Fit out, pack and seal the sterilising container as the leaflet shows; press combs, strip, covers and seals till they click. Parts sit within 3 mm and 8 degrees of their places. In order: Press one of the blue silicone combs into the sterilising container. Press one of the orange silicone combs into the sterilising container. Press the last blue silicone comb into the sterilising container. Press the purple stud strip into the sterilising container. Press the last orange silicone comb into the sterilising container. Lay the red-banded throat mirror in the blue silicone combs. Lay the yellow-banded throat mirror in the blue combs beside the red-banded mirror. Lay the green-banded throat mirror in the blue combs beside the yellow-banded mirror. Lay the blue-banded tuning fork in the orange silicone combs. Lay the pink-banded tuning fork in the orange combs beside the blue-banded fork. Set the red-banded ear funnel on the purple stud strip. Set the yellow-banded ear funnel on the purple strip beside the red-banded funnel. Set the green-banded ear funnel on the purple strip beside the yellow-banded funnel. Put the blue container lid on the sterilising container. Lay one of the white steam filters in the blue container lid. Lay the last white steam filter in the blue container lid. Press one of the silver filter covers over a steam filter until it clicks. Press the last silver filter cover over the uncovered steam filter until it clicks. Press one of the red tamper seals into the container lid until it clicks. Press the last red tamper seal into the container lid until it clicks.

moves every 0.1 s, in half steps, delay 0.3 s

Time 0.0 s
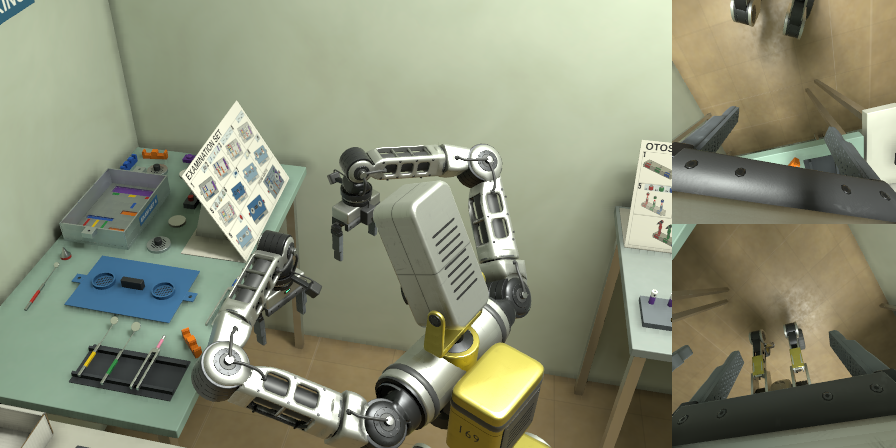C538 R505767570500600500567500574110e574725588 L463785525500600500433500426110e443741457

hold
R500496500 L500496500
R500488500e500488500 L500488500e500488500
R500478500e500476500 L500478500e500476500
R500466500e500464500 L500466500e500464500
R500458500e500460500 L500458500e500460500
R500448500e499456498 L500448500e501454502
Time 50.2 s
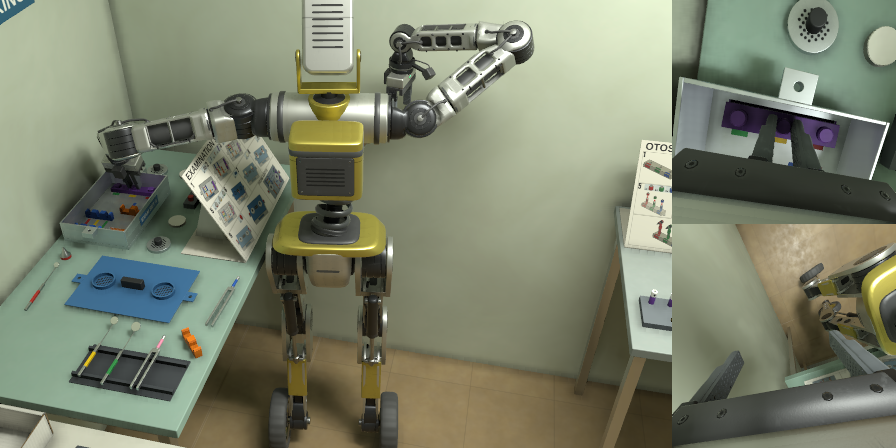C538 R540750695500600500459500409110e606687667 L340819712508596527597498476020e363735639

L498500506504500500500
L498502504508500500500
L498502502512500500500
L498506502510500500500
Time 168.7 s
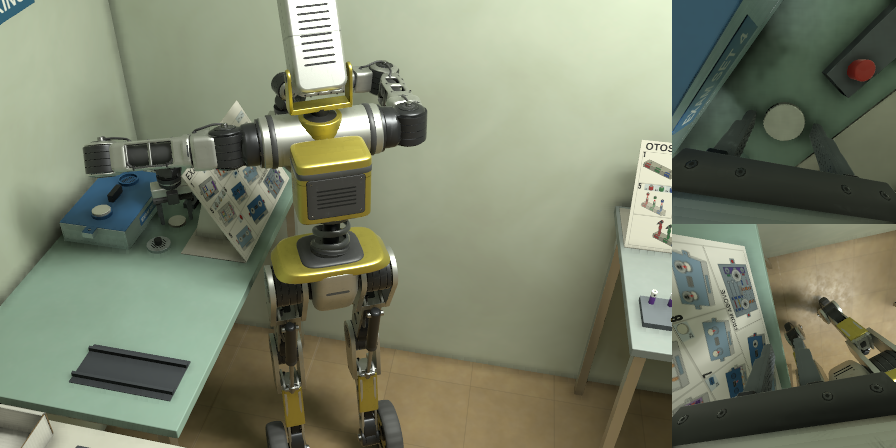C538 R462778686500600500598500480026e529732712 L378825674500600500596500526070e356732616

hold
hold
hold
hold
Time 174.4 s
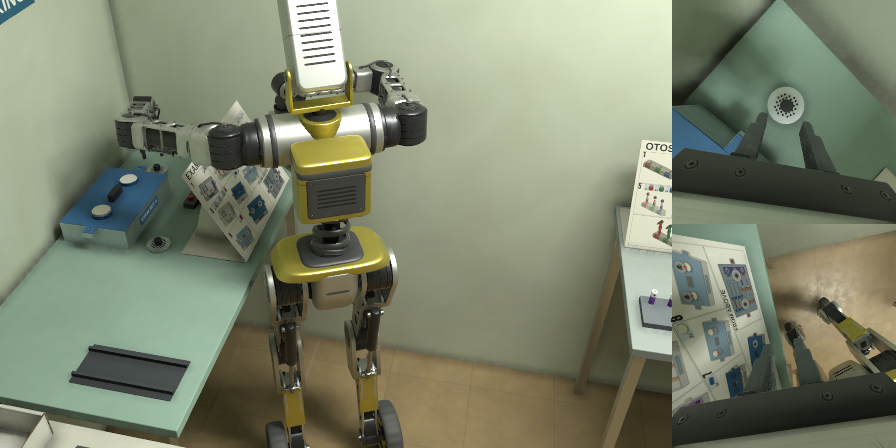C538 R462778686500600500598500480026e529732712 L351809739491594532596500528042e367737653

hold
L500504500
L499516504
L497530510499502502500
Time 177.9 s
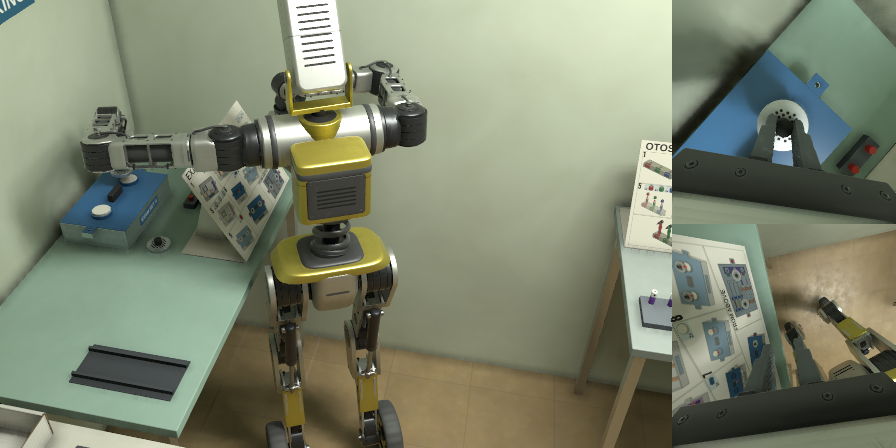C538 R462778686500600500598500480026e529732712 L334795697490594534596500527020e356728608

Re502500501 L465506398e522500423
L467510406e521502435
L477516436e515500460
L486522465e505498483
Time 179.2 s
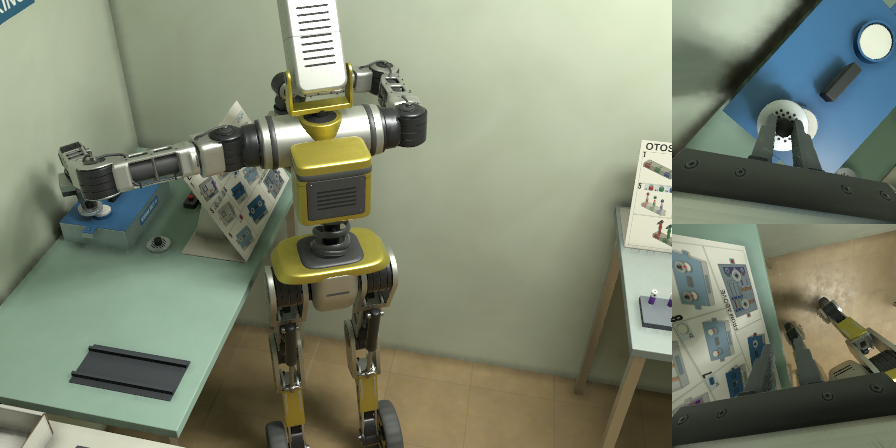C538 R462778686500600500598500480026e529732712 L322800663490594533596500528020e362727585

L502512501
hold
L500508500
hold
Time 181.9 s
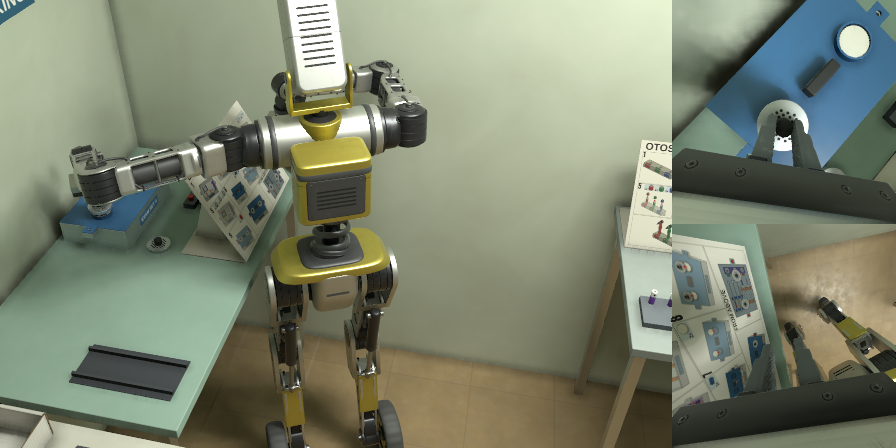C538 R462778686500600500598500480026e529732712 L328800664488591540596501527020e365727580

L499506504
L498504508498500499500
L498504506494500498500
L499502504492500498500
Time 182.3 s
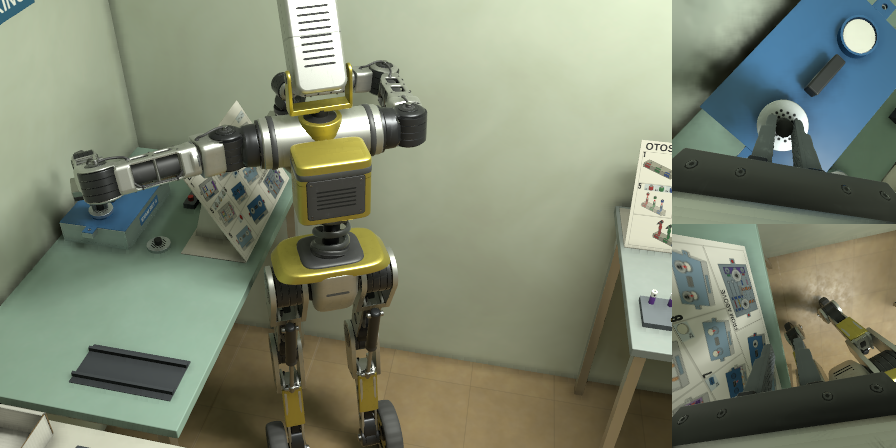C538 R462778686500600500598500480026e529732712 L328803664488591540596501527020e364727582

L499502502492500498500
L500502500492500498500
L500506500
L500508500
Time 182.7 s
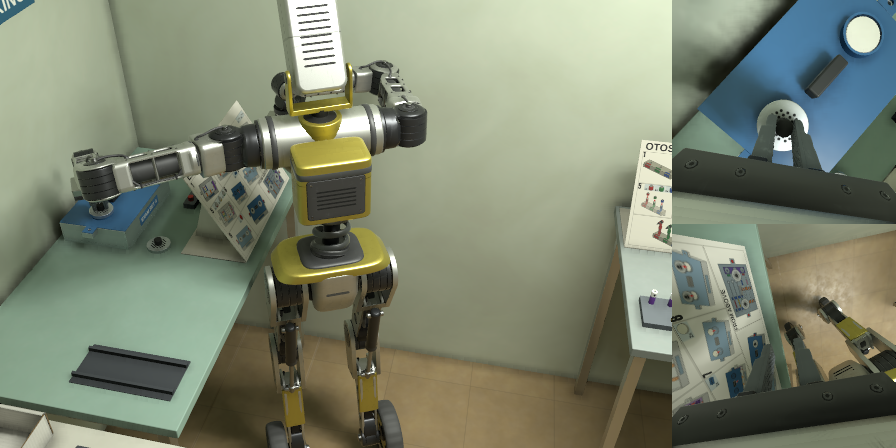C538 R462778686500600500598500480026e529732712 L328804665489593536596501527020e363727585

L502510501
L500514500
L500518500
L500520500
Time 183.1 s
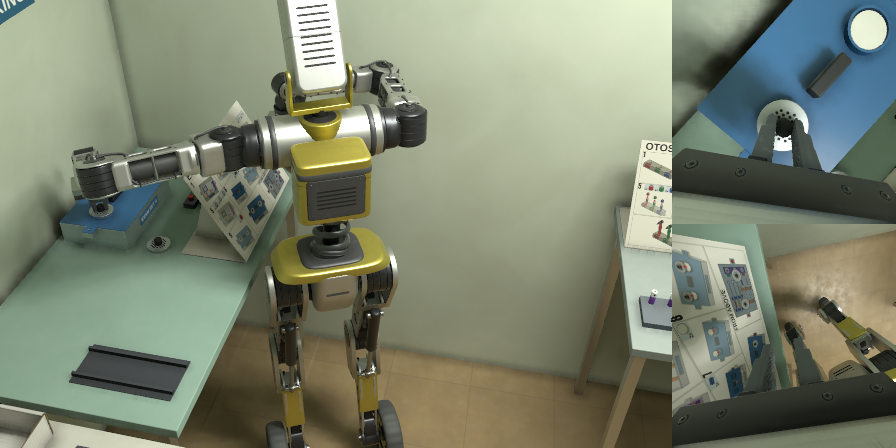C538 R462778686500600500598500480026e529732712 L328804665490594533596501527020e362727586

hold
L502520501498500499500
hold
hold
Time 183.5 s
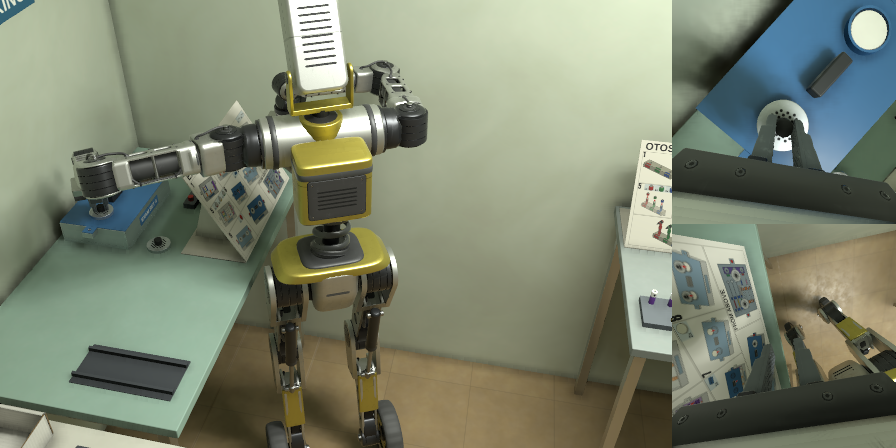C538 R462778686500600500598500480026e529732712 L328805665489593534596501528020e362727586

L500510500500500500500
L500502500
L500500500
L500500500499500502512
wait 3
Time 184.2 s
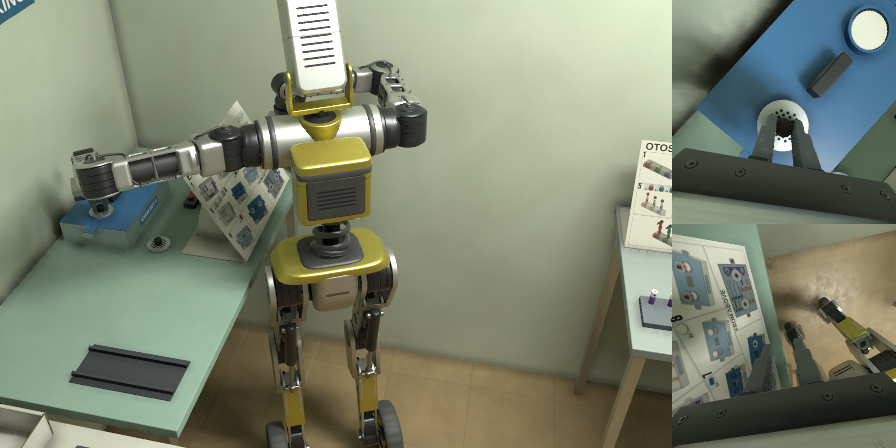C538 R462778686500600500598500480026e529732712 L328805665490593534596501528020e362727585

L500498500
L502482499
L512466495498500499500
L540470482491500496500
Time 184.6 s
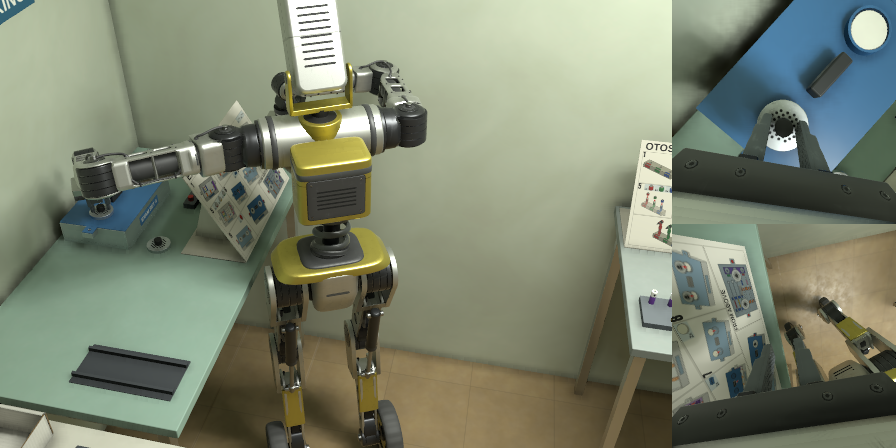C538 R462778686500600500598500480026e529732712 L328805665489593534596501528032e362727585

L570486469483500494510e511500474
L589508461479500494500
L594522458477500494500
L596528457475500491500
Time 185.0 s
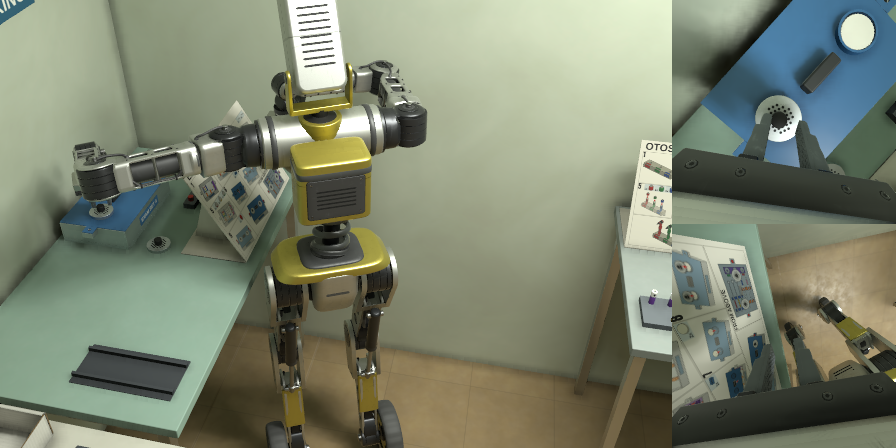C538 R462778686500600500598500480026e529732712 L334799662491595530596501528037e364726581

L594526458477500492500
L589526461479502492500
L578528464481502493500e496502509
L556528475485500494500
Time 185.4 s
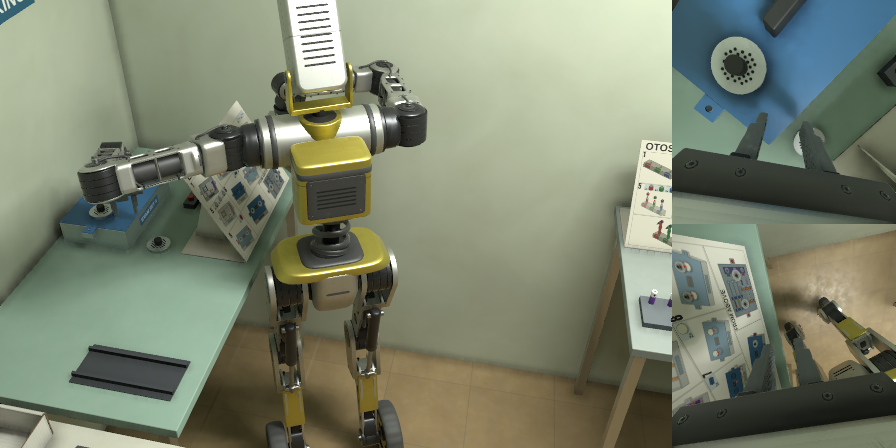C538 R462778686500600500598500480026e529732712 L354804653495599513596501528042e366724579

L535524486491500496500
L516516494
hold
hold
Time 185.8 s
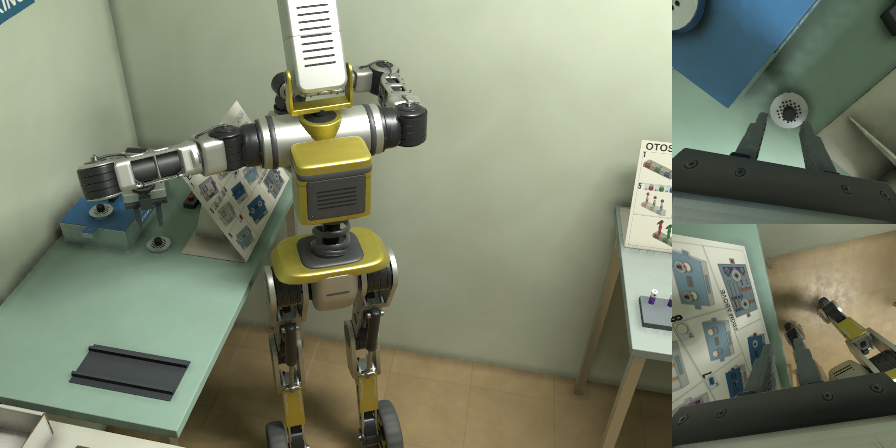C538 R462778686500600500598500480026e529732712 L368809647499600501596501527042e364724581

hold
L499516502
L499534502
L499546502
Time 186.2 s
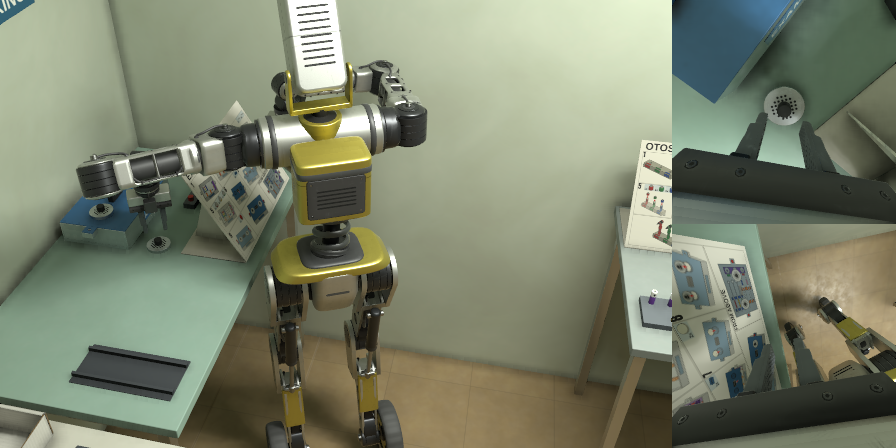C538 R462778686500600500598500480026e529732712 L369811646500600500596500527042e364724581

L499548502
L499540502
L500528500
L501514498
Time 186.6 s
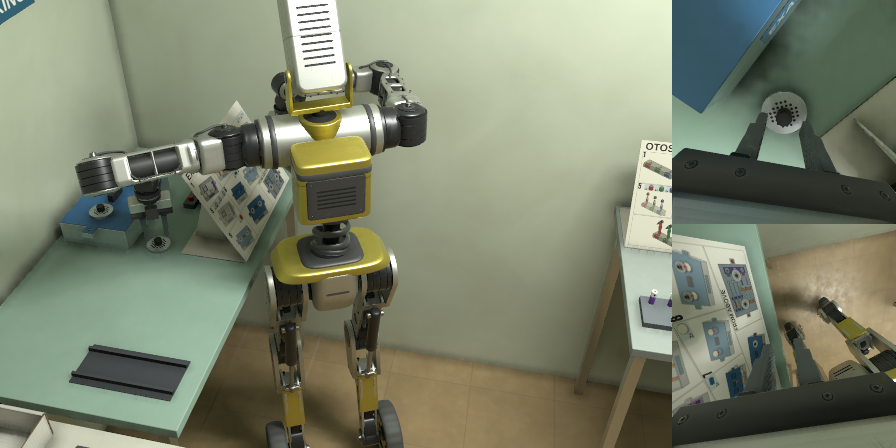C538 R462778686500600500598500480026e529732712 L369819647500600500596500527042e362725586

L500504500
hold
L500500500500500500460
L500500500500500500460
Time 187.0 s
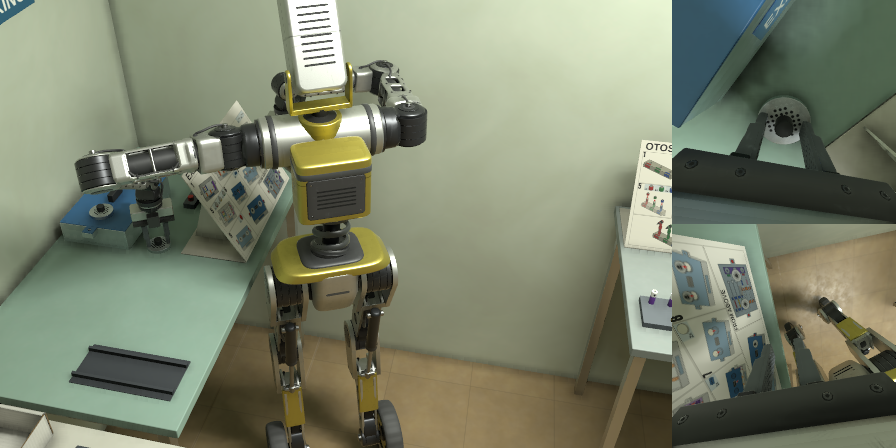C538 R462778686500600500598500480026e529732712 L369823647500600500596500527042e361726589

L500500500500500500479
hold
hold
hold
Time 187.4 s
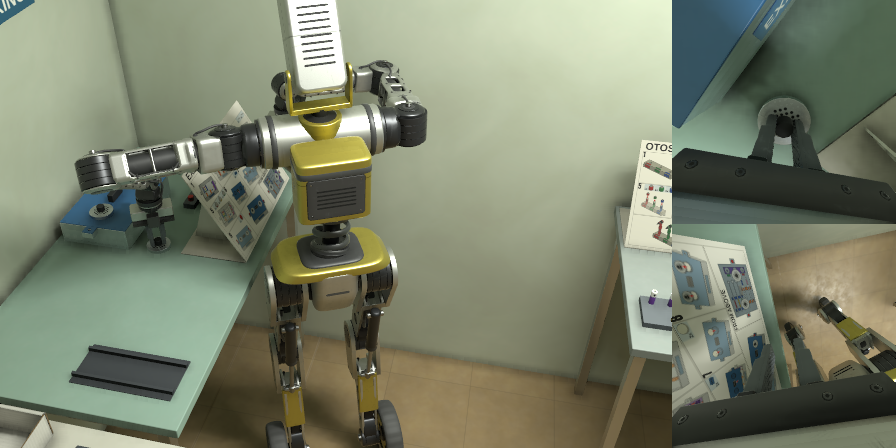C538 R462778686500600500598500480026e529732712 L369823647500600500596500527020e361726589

L499480502
L499458504
L492434516
L483422533e504504485
L471426554500500500500
L460440572502498501500
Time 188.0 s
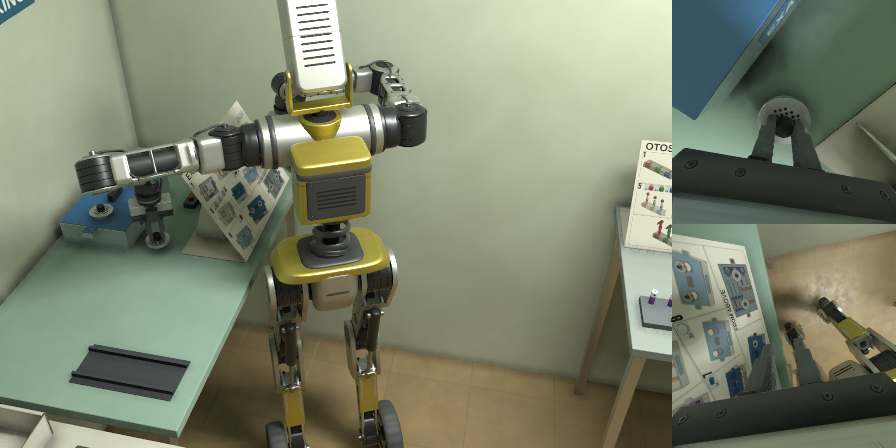C538 R462778686500600500598500480026e529732712 L368815648500600501596500527020e362725585

L454458587504498501500
L450470596
L449478598503500503500
L449482598503500503500
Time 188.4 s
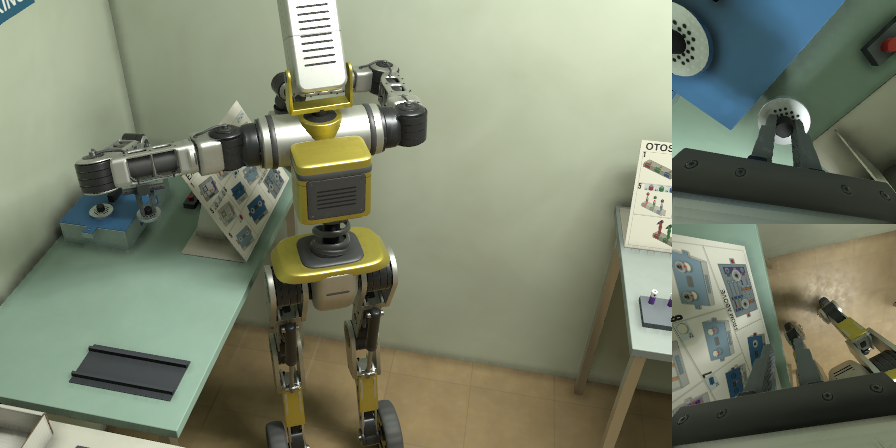C538 R462778686500600500598500480026e529732712 L361802662500600502596500528020e360727592

L447484598506500502500
L447484598
L450488596503500503500
L454492589503500503500
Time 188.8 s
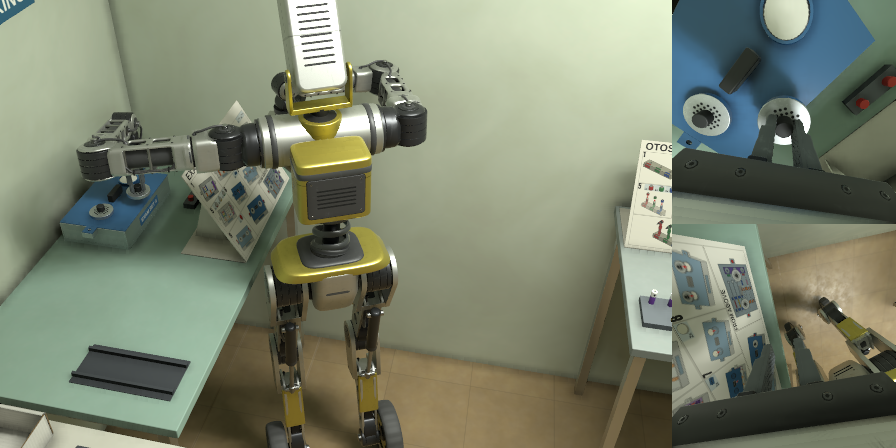C538 R462778686500600500598500480026e529732712 L350798683499600504596500528020e356728611

L464504565503500503500e508500564
L477514541
L486512521
L494508507
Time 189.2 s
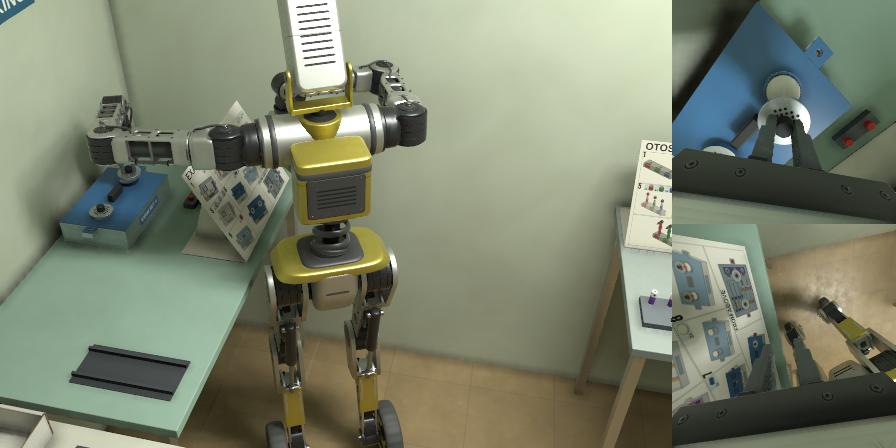C538 R462778686500600500598500480026e529732712 L341796701499600506596500528020e357730629

L499504502
L500502500
hold
hold
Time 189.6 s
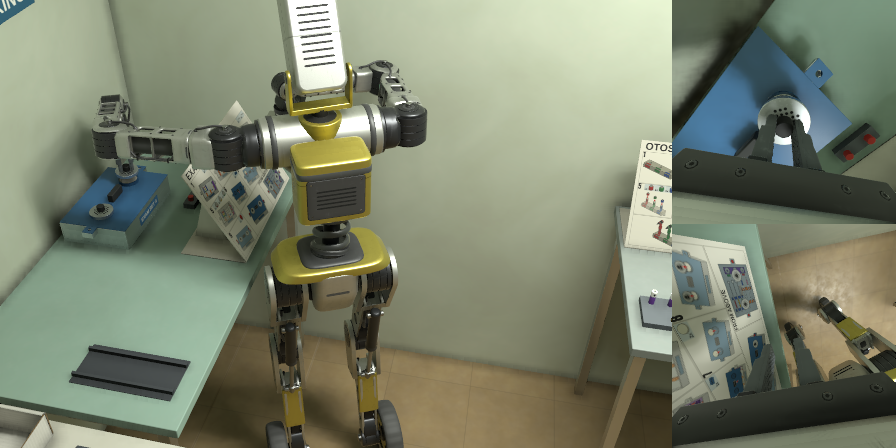C538 R462778686500600500598500480026e529732712 L339798704498600507596500528020e358730632

hold
hold
L501500498
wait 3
L500510500502500499500
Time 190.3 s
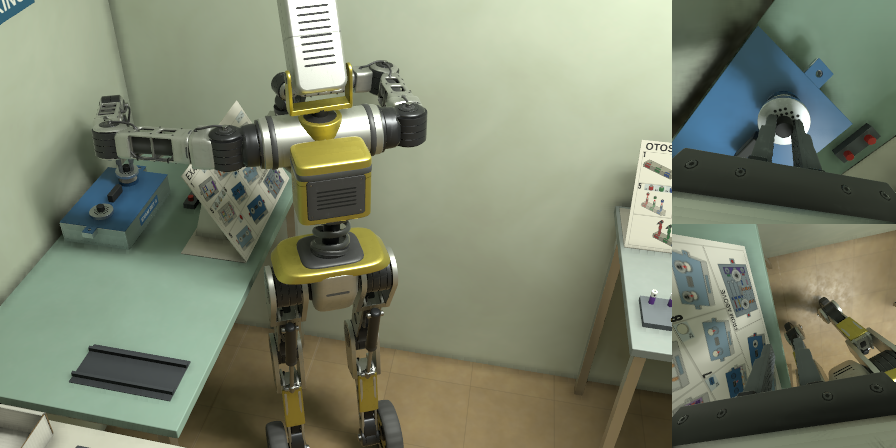C538 R462778686500600500598500480026e529732712 L339798704498600507596500528020e358730632

L498520499
L498524499
L500520500
L500514500
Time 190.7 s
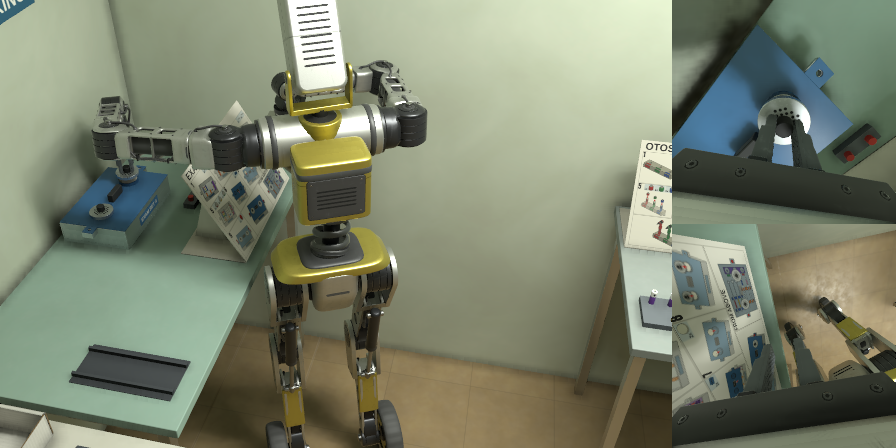C538 R462778686500600500598500480026e529732712 L339800704498600508596500528020e358731632

L500510500
L499506504
L498504508
L498502508496500499500
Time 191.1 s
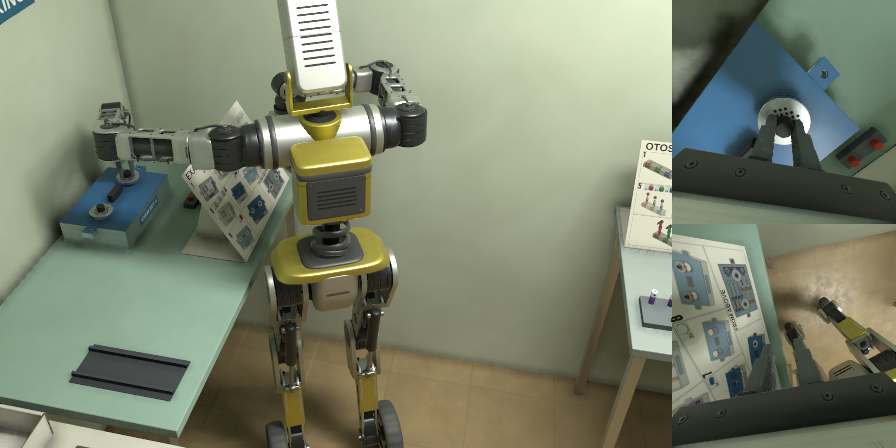C538 R462778686500600500598500480026e529732712 L339804704498600508596499528020e358732632

L499502504492500498500
L500502500490500497500
L500502500492500498500
L500506500
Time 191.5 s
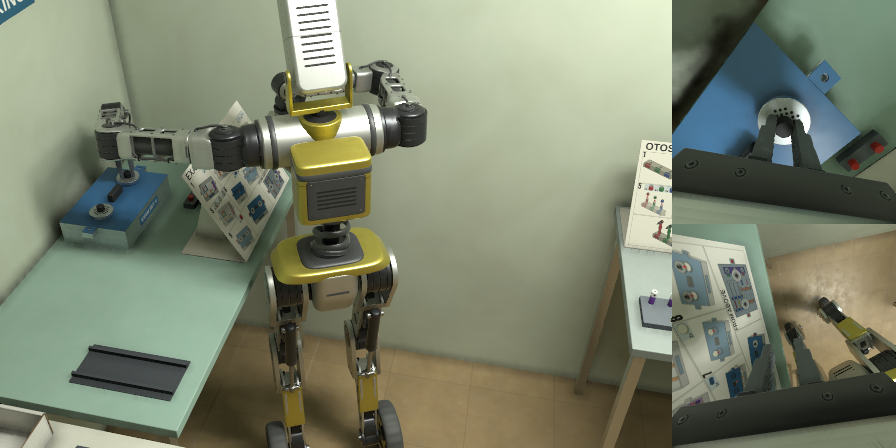C538 R462778686500600500598500480026e529732712 L338805705499600505596499528020e359732636

L500510500498500499500
L500512500
L500516500
L500520500
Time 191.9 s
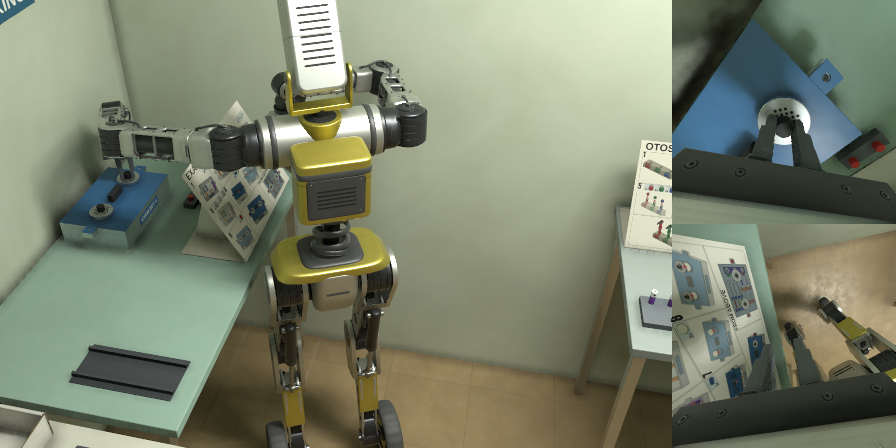C538 R462778686500600500598500480026e529732712 L338805705500600501596500528020e360733638

L500524500
hold
hold
L500528500
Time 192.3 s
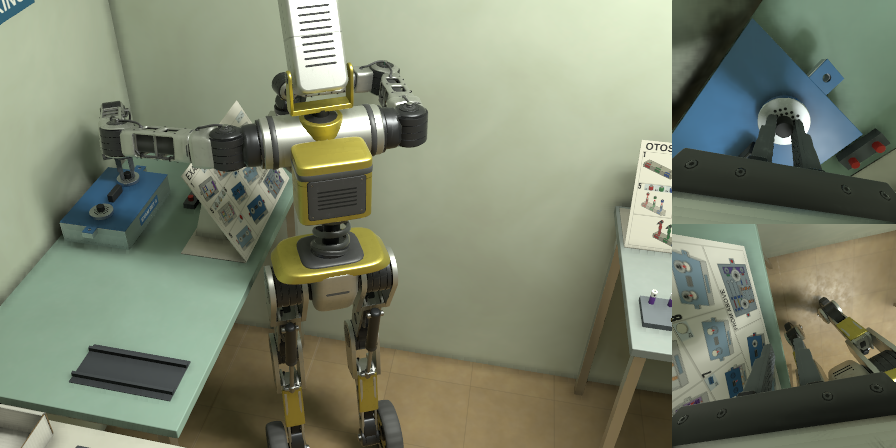C538 R462778686500600500598500480026e529732712 L338805705500600501596500528020e360733638

L500534500
L500540500
L500544500
L500546500
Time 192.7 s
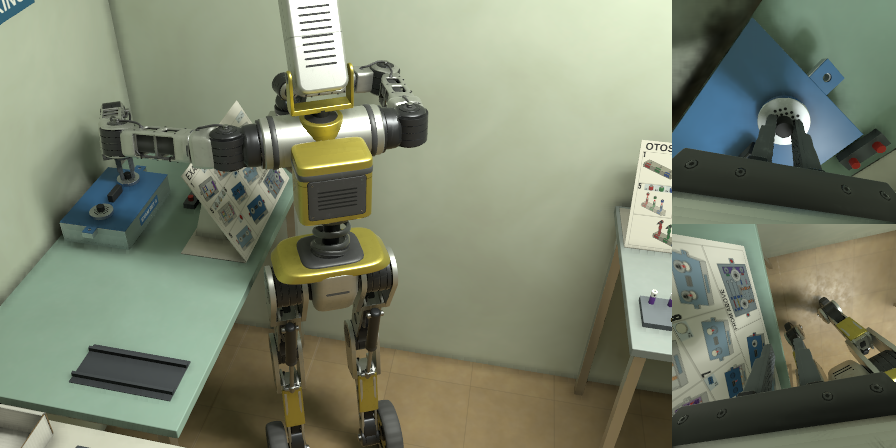C538 R462778685500600500598500480026e529732712 L338806705500600502596500528020e360733638

L500550500
hold
hold
L500526500500500500500
L500506500
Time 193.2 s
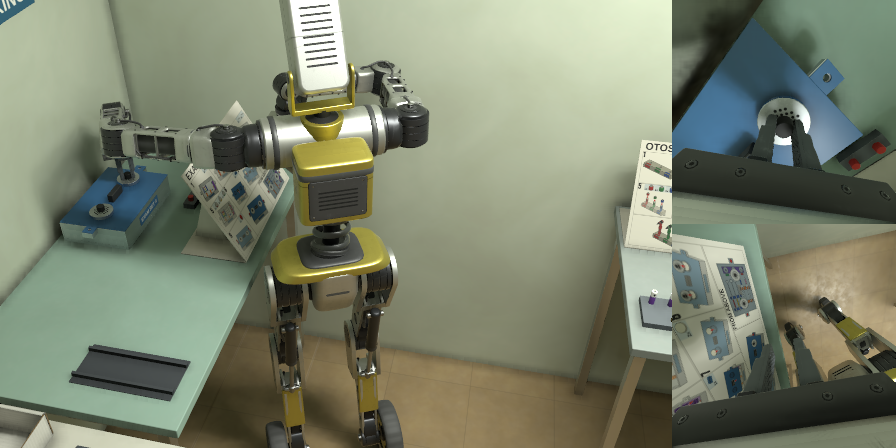C538 R463778685499600500598501480026e529732712 L338806705500600502596500528020e360733639

L500500500
L500500500502500501512
hold
hold
hold
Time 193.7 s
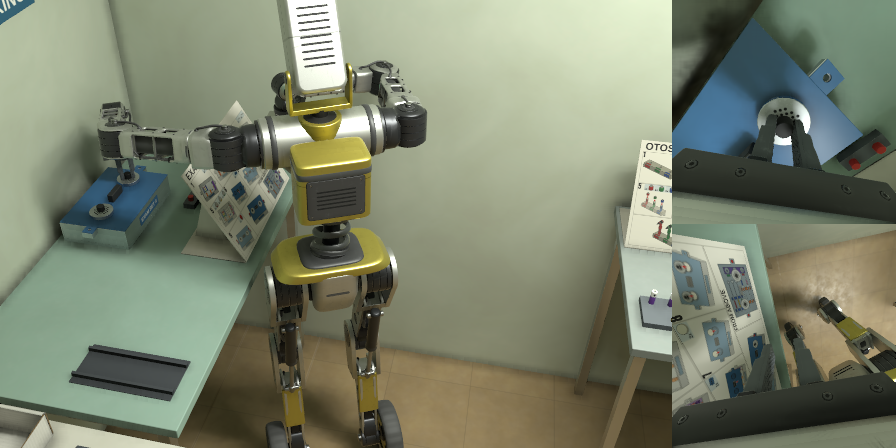C538 R462778686500600500598500480026e529732712 L338806705500600502596500528020e360733637

L500498500
L504480499500498500500
L515462498
L548466492498492499500
